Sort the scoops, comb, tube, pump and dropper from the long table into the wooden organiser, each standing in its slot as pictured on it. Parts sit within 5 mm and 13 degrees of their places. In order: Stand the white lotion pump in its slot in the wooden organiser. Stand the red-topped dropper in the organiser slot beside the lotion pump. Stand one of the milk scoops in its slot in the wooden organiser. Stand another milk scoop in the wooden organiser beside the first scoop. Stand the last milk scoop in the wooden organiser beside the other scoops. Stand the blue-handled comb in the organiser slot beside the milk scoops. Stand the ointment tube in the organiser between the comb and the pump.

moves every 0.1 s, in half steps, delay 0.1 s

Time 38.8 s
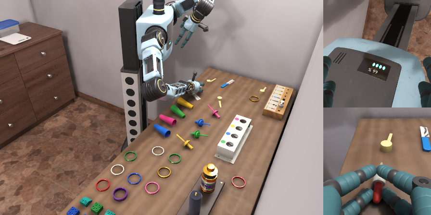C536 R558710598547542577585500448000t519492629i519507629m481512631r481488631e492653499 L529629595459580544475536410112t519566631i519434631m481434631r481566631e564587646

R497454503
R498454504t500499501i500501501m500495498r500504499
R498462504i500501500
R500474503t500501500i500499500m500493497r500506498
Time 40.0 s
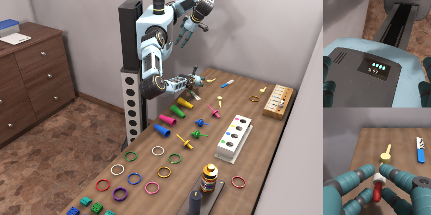C536 R558700598547542577585500448004t519490631i519510631m481513632r481488632e491649497 L529629595459580544475536410112t519566631i519434631m481434631r481566631e564587646

Rm500493498r500506498
hold
hold
Rm500492497r500507498
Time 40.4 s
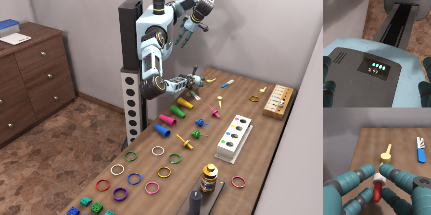C536 R558700598547542577585500448004t519490631i519510631m481512632r481488632e491649498 L529629595459580544475536410112t519566631i519434631m481434631r481566631e564587646

Rr500507497
R498486504e509488495
R498466504m500491496r500508497e506478492
R501456489493498495500r500508497e502460487
R504462468484496490500
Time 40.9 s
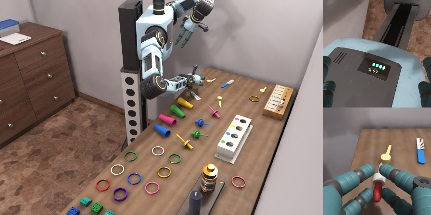C536 R558698598547542577585500448004t519490631i519510631m481512632r481488632e491648497 L529629595459580544475536410112t519566631i519434631m481434631r481566631e563587646

R507476449477492485500m500490496
R507488441473490484500r500509497
R508496445474492485500r500509496
R505498456480494489500m500490495
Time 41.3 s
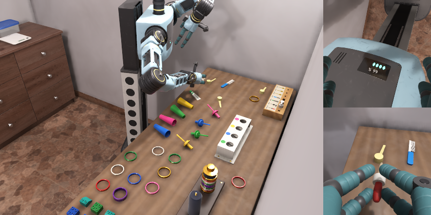C536 R559694591547547574587489452004t519490631i519510631m481512632r481488632e490639494 L529629595459580544475536410112t519566631i519434631m481434631r481566631e563587646

R502500472485496492500m500489495r500510496
hold
R499500496496498498500
Rm500488495
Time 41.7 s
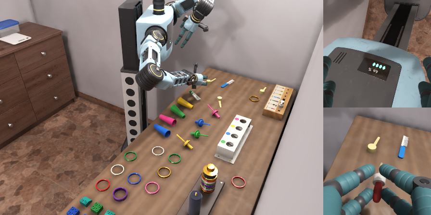C536 R560694585548552571587480456004t519490631i519510631m481512631r481488631e487634494 L529629595459580544475536410112t519566631i519434631m481434631r481566631e564587646

Rr500511496
hold
hold
Rm500487495r500512495
B500500501
